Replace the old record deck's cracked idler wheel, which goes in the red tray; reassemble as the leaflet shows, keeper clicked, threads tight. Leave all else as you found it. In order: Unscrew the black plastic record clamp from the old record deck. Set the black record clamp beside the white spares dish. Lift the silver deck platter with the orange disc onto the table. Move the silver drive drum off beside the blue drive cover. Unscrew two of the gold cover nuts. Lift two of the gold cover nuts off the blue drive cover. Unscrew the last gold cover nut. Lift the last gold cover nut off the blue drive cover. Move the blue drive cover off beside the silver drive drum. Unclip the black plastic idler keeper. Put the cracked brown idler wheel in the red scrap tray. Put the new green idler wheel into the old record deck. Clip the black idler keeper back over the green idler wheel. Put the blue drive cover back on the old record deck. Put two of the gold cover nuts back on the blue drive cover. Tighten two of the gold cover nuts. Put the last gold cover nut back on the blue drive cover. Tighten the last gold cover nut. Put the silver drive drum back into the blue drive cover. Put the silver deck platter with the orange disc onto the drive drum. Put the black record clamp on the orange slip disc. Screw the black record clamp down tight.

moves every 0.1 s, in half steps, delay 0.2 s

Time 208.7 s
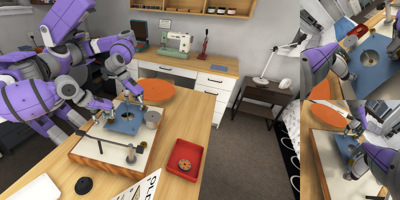C535 R458615373500600501590500544036t515514625i517587626m506544574r490540566e374575322 L484615405500600500409500542032t515486624i516422625m506457574r490459566e471558492

R453500479i499488500 L553500498i500497500
R448500505i501486500 L539498462i500497500
R464500541i502493500 L512500453
R497502555i501500500 L494500461
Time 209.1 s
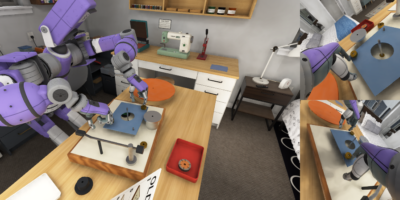C535 R452615368500600501591500542033t515514625i513580625m506544574r490540566e364576322 L494615410500600500409500542032t515486624i515422625m506457574r490459566e471559495

R538502545i501503500 L482500469
R553500519 L474500479i501504500
R542498491 L467502487i501506500
R524498473 L457500504e496486499
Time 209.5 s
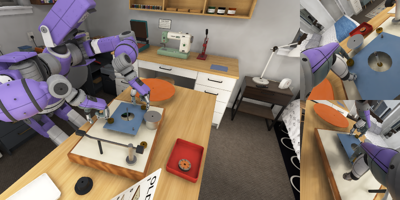C535 R455615377500600500590500543032t515514625i515578625m506544574r490540566e374575322 L493615402500600500409500542035t515486624i514415626m506457574r490459566e471559488

R512500466 L446500526i500508499
R499500465 L469500550i499508499
R489500468i500495500 L520500568i499503499
R471502471i500492500 L552500547i500498500
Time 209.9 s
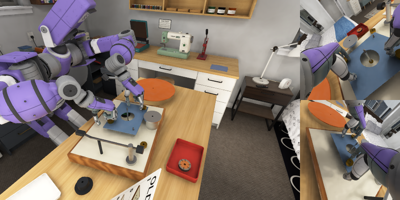C535 R459615372500600501590500543035t515514625i515584625m506544574r490540566e374575322 L484615405500600500409500542031t515486624i515422625m506457574r490459566e471558492

R446502478i501492500 L553500496i500497501e501502498
R441500508 L537500461i500497501
R460500555i501497500 L512498453
R499500571i500502500 L496502462
